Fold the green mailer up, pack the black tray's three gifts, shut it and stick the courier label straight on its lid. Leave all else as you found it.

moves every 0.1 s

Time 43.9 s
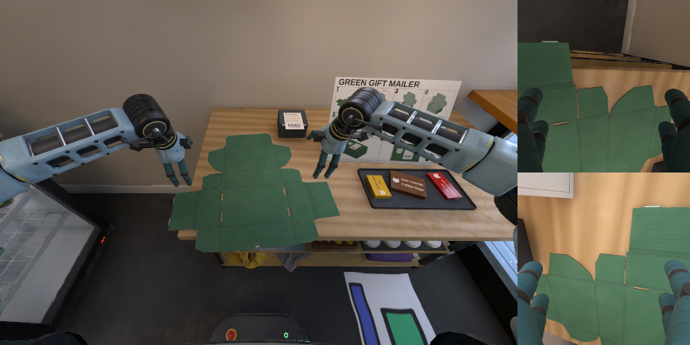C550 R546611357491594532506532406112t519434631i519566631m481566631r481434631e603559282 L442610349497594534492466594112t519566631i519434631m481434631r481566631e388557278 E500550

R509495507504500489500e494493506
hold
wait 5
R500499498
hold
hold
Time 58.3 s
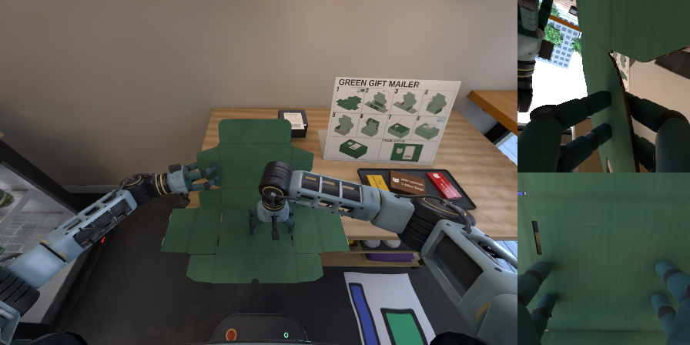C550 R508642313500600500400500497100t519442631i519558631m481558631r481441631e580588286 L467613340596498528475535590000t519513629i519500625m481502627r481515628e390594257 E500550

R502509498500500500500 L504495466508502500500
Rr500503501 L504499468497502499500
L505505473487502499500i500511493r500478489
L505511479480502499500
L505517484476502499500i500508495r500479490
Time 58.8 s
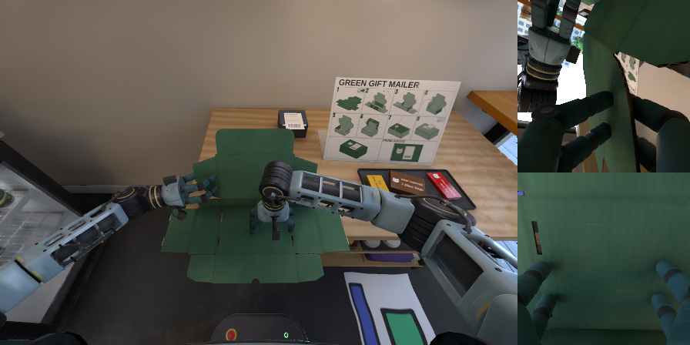C550 R508642313500600500400500497100t518442631i519558631m481558631r481442631e580588287 L468613330596499527476542588000t518514629i519501625m481502627r481514628e385592249 E500550

L505519489476501500500
Ri500503500 L505515494482501500500
Li500512493m500523483r500478489
hold
hold
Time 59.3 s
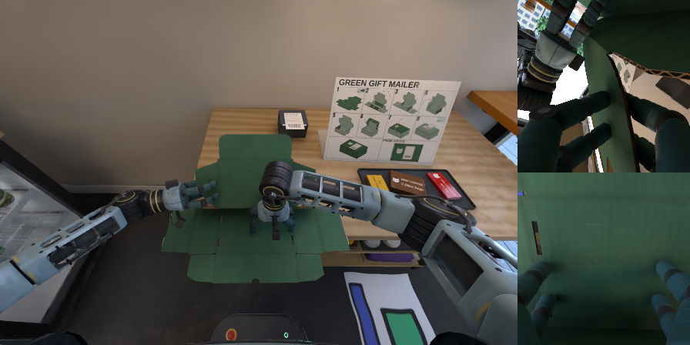C550 R508642313500600500400500497100t518442631i519558631m481558631r481442631e580588287 L468616328596503526477557579000t518512629i519500625m481502627r481515629e384589249 E500550

hold
Rm500501500r500503501 L504498505502500501500t500491496i500506497m500512493r500488495
Rt500501501 L504492511506500501500t500499500i500499500m500500501r500500501
L504487517509500501500t500502500i500498500m500498500r500502500
L504483520510502501500t500502500i500498500m500497500r500502500
L504477519506507506500
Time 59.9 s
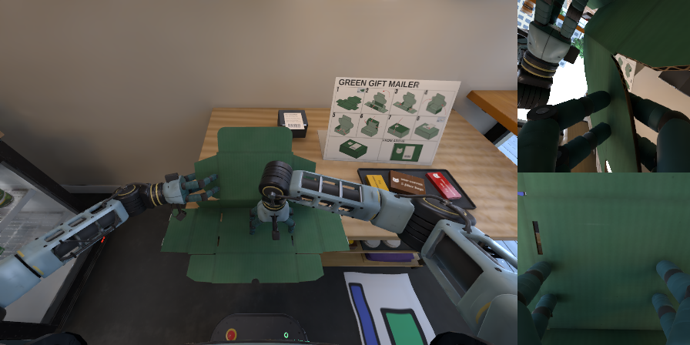C550 R508642313500600500400500497100t518442631i519558631m481559631r481442631e580588287 L468612332597501526477549584002t518516630i519498625m481500627r481517629e385590251 E500550

L503471519502512511500
Rr500502501 L502466518499515515500r500498499
L502465517498516517500t500497498r500495499
Ri500502500m500500501 L503465516498516518500m500501499
L506465516499516518500t500496499m500502499
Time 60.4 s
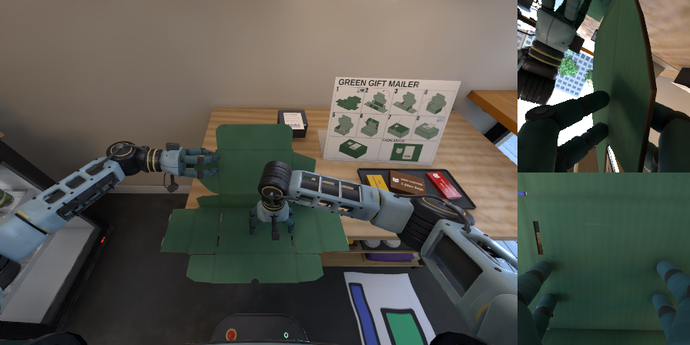C550 R508642313501600500400501497100t518443632i519559631m481559631r481443631e580588287 L469600339598520505486544589003t519517629i519497625m481497627r481515628e387582266 E500550

Rm500499501r500501501 L510465515499516519500r500498500
Rt500500499i500502500m500499500 L513466514500516519500t500496499m500503499r500498500
Ri500500501 L516466513500515520500
Rt500504501i500493501m500494501r500507501 L516468512501514519500m500504499r500498500
Rt500508502i500488502m500488502r500512502 L512477508501510513500m500504498
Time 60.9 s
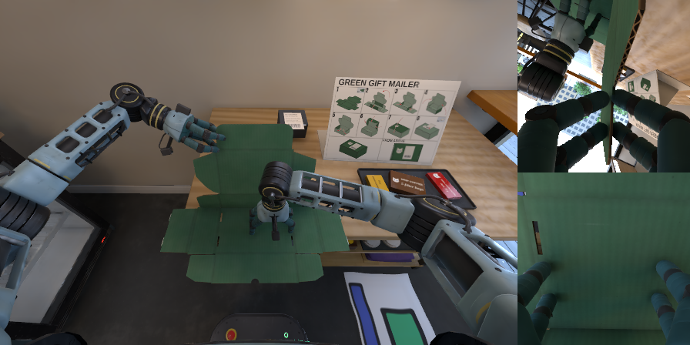C550 R508642313500600501400500497099t518443631i519558632m481558631r481442632e580588286 L473586345587546484495541591002t519515629i519497625m481497628r481514629e397571284 E500550

Rt500505501i500491501m500492501r500509501 Lr500497499
Rt500504501i500494501m500495501r500507501
Rt500503501i500496501m500496501r500505501 L502498500500500501500m500505497
R501509498t500502501i500497501m500497501r500504501 Lr500497499
Rt500501501i500498501m500498501r500503501
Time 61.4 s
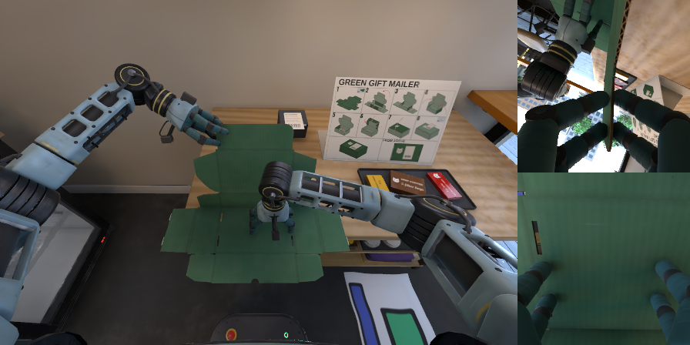C550 R508642313500600500400500497098t519443631i519557631m481557631r481442631e580588286 L475583346583552480497541591002t519515629i519497625m481498628r481514629e400568287 E500550

Rr500502500 Lm500506497
Rt500501500i500499500m500499500 Lt500504502i500494506m500494503r500504502
Rr500501500 Lm500493503r500505502
Rt500501500 Lt500504502
Rm500500501 Li500501502m500496502
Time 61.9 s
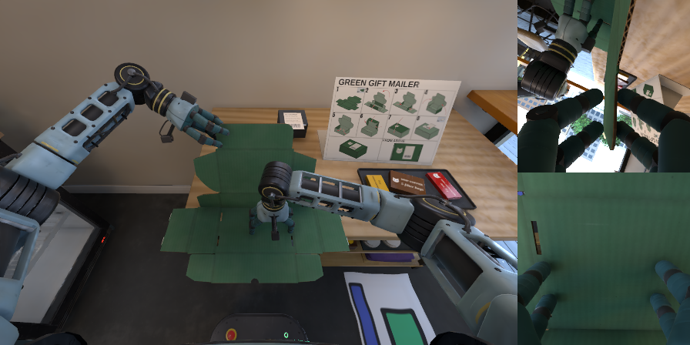C550 R508642313500600500400500497099t519442631i519557631m481557631r481443631e580588286 L475583346583552480497541591012t519520631i519492631m481492630r481518631e400568287 E500550

Li500503500
Ri500500501 Lt500498500i500501500m500500501r500499500
Lt500490496i500512494m500513494r500486495
Lt500482492i500522486m500524486r500475488
Lt500479490i500527481m500529481r500470484
Lt500483492i500522484m500524483r500475486
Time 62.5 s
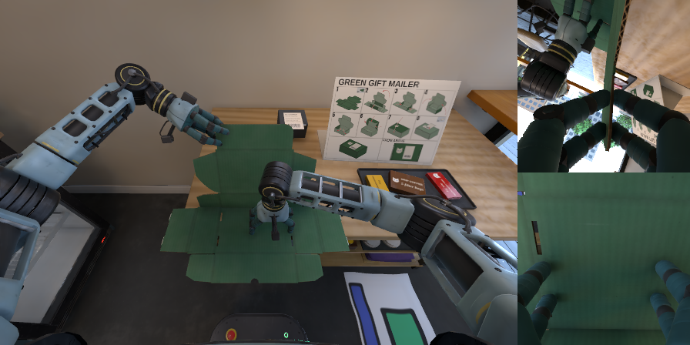C550 R508642313500600501400500497099t519442631i519557631m481557632r481443631e580588286 L475583346583552480497541591000t519513629i519500627m481497628r481510628e400568287 E500550

hold
Li500521485
L500500498504500500500
L500501496511500500500
L500501494518500501500
L500502492521500501500
L500503492523500501500
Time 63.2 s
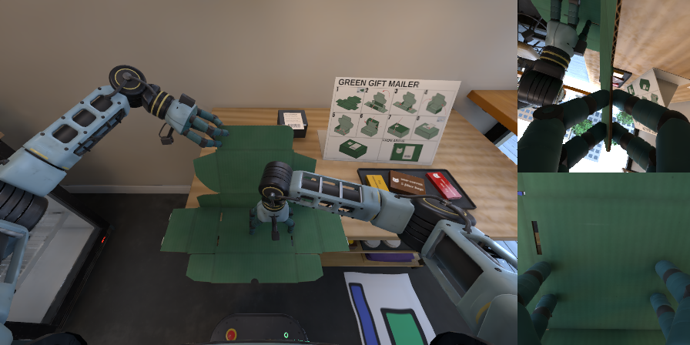C550 R508642313500600501400500497099t519442631i519557631m481557632r481443631e580588286 L475583344583554489496525597000t519512628i519499628m481498628r481511628e395568283 E500550

L500505492523500501500
L500506492523501501500
L500508492523501501500
L500509493523501501500t500486494i500524484m500521486r500473485
L500509493523500502500
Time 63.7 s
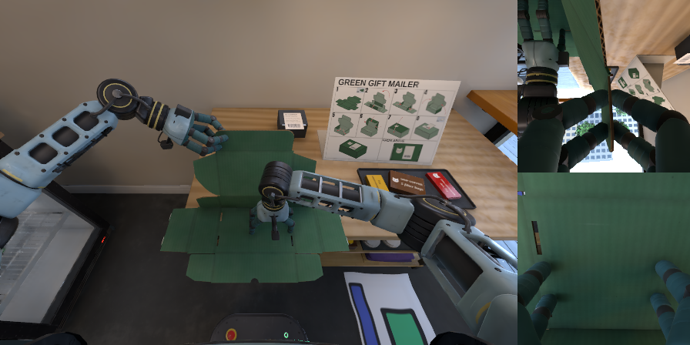C550 R508642313500600501400500497099t519442631i519557631m481557632r481443631e579588287 L475585342583555508496491600000t519512628i519499628m481499627r481512629e388570275 E500550

L501510493523500502500
L501510492523501502500
L501510492523501501500
L501510492524501501500
L501511492524501502500
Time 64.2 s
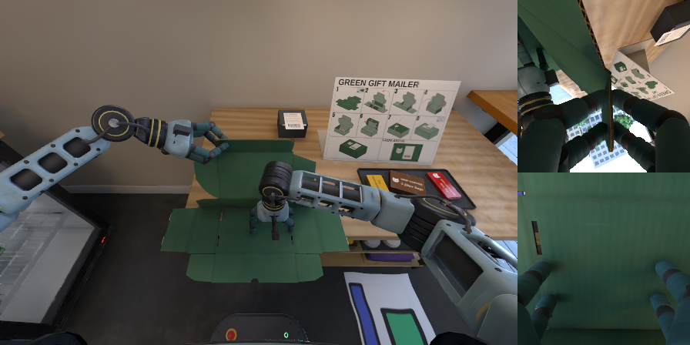C550 R508642313500600501400500497099t519442631i519557631m481557632r481443631e580588287 L475587340582550527496458591000t519512629i519499628m481499628r481512629e382571266 E500550

L501511491523500502500
L501511491523500502500
L501512492523500502500
L501513493523500502500
L501513493523500502500
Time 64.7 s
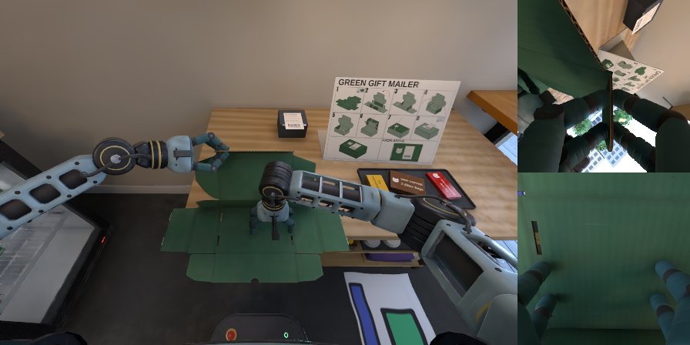C550 R508642313500600501400500497099t519442631i519557631m481557632r481443631e580588287 L475591337582539543497429571000t519513629i519500628m481499628r481512629e378571258 E500550

L501513493522500502500
L501513493522500502500
L502514493522500502500t500484492i500522484m500520487r500473484
L502514494523500502500
L502514495523500502500
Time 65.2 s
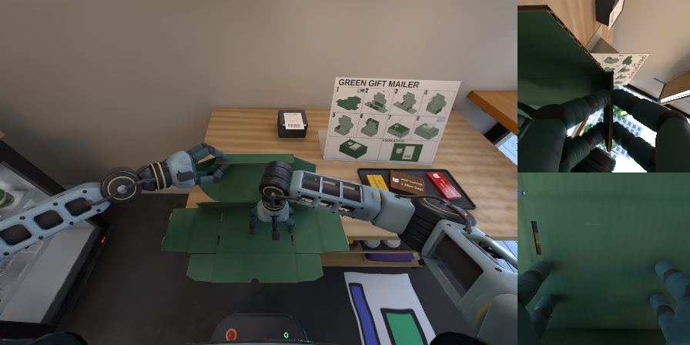C550 R508642313500600501400500497099t519442631i519557632m481557632r481442631e580588287 L475594335582523553498410543000t519513629i519500628m481499628r481511628e377573252 E500550

L503514496523500501500
L503515497522500501500
L503516497522500501500
L502514498518499501500
L501510499511498501500
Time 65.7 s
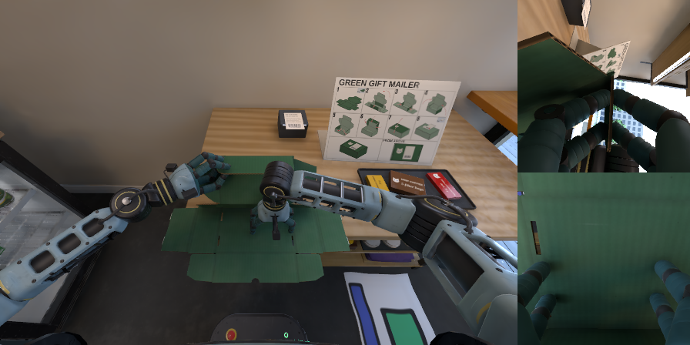C550 R508642313499600501400499497099t519442631i519557632m481557632r481442631e581588286 L476599333582506557499401512000t519513629i519500628m481498628r481511628e385594241 E500550

L501506500505498501500
hold
hold
hold
L503497508487500500500t500487494i500516489m500516490r500480489
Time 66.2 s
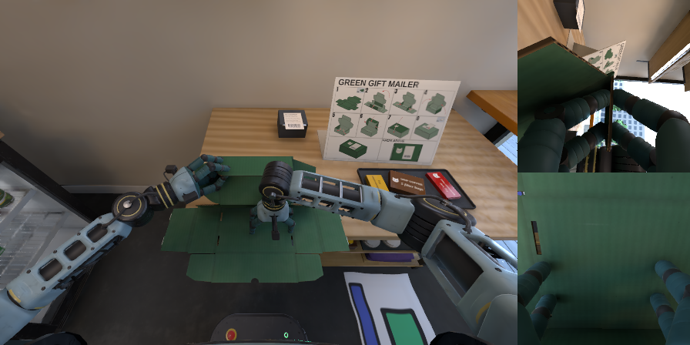C550 R508642313500600501400500497099t519442631i519557632m481557632r481442631e580588287 L475599333581503558499400507000t519513629i519500628m481498628r481511628e387597239 E500550

L503492516474500499500t500496498i500506497m500506497r500493497e472445545
L501489524464500499500t500501500i500499500m500499500r500501500e474436553
L498489527460498500500t500503500i500497500m500497500r500503500e488451546
Re497499502 L496489530460498500500t500504500i500494500m500495500r500504500e500470540
L494490532460498500500t500517501i500473502m500473502r500519502
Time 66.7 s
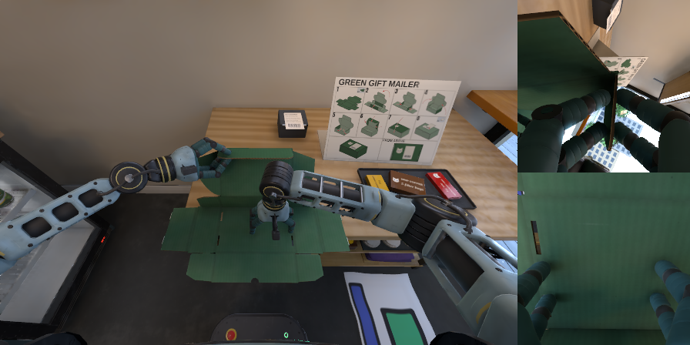C550 R508642313500600501400500497099t519442631i519557632m481557632r481442631e580588287 L475595342582527550498414550005t519519630i519497628m481496628r481516629e380578257 E500550

L492490533460499500500t500528500i500466503m500468503r500531501
R501509498 L491489532460500499500m500473502r500531500
L488488532461500499500t500507500i500483500r500519499
L484487531461500499500t500496501i500492500m500493500r500502500
L478482528461500500500r500492501
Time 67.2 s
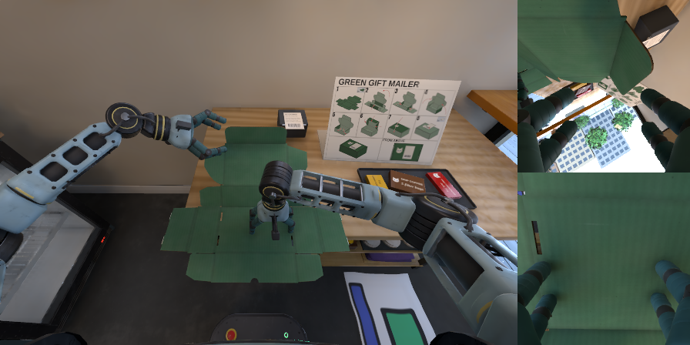C550 R508641313500600501400500498099t519442631i519557632m481557632r481442631e580587287 L470592356582550527497456590061t519541631i519464631m481464631r481547630e389575274 E500550

L474478521461499499500t500497500
L476483502463496498500
L482495483464493496500r500497500
L489510464465489495500
L494520452465486494500
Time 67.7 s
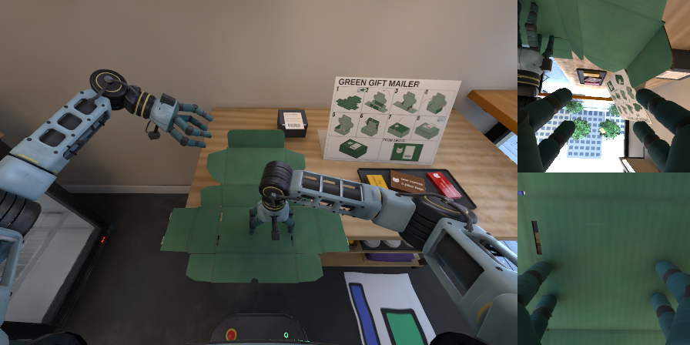C550 R508641313500600500400500498099t519442631i519557632m481557632r481442631e580587287 L461587355584554503489511599059t519538631i519462631m481463631r481539631e393570281 E500550

L497525445465484494500
L500526441465484493500
L503525437465484493500
L506523434465484493500
L508521431465484493500
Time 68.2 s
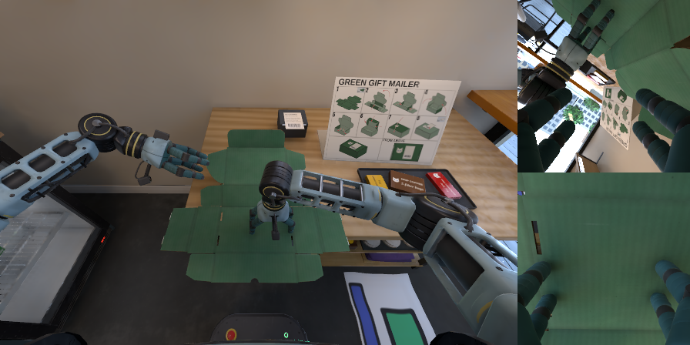C550 R508641313500600500400500498099t519442631i519557632m481557632r481442631e580587287 L461597330589546499470558575059t519538631i519462631m481463631r481538631e380571262 E500550

L509520430465484493500
L510521429467485494500
L510523428469487494500
L512526427472490495500
L513529426475492496500
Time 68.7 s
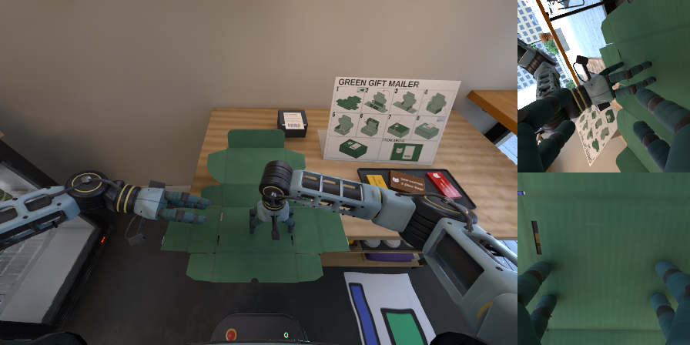C550 R508642313500600500400500498099t519442631i519557632m481557632r481442631e580587287 L465606301593538499465588533059t519538631i519462631m481463631r481538631e372560243 E500550

L514530425476494496500
L514532425478493497500
L517538432483487496500
L519544442489480497500
L519547458494476499500
